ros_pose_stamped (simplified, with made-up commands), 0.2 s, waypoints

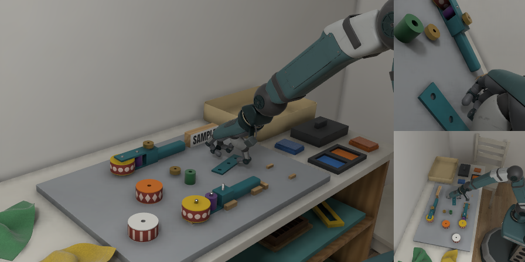R 600 78 850, 12 -24 -96, 88 47 0, 29, tips 16 17 107, 16 77 108, 6 43 74. Camera -310 691 1400, 80 -45 -40, -47 -88 4
pose: {position: {x: 0.5998, y: 0.0779, z: 0.8504}, orientation: {x: 0.511, y: 0.849, z: -0.070, w: 0.116}}
gripper: {position: 0.0286}
thumb: {thumb_x: 0.0158, thumb_y: 0.0167, thumb_z: 0.1067}
index: {index_x: 0.0159, index_y: 0.0773, index_z: 0.1077}
middle: {middle_x: 0.0063, middle_y: 0.0433, middle_z: 0.0745}

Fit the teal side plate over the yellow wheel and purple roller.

pose: {position: {x: 0.5998, y: 0.0784, z: 0.8443}, orientation: {x: 0.512, y: 0.849, z: -0.070, w: 0.116}}
gripper: {position: 0.0283}
thumb: {thumb_x: 0.0165, thumb_y: 0.0161, thumb_z: 0.1064}
index: {index_x: 0.0162, index_y: 0.0769, index_z: 0.1072}
middle: {middle_x: 0.0063, middle_y: 0.0433, middle_z: 0.0746}
